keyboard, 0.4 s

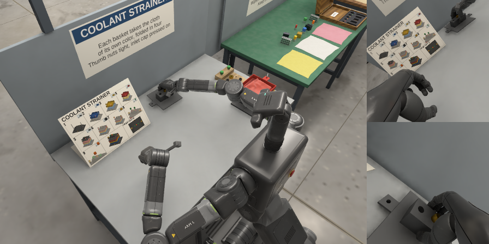R -122 1145 1247, -22 95 21, -71 -30 64, 42, tips 17 17 124, 21 75 125, 3 74 125, -12 74 121, -27 76 109. L -129 1026 656, 7 100 6, 61 0 -79, 28, tips 15 -25 124, 24 -68 125, 6 -69 125, -10 -40 66, -22 -39 59. Base. Camera 1188, 0 75 66, 100 0 0

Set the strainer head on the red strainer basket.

R> d4 r23 s2 x15 thumb -1 0 -1
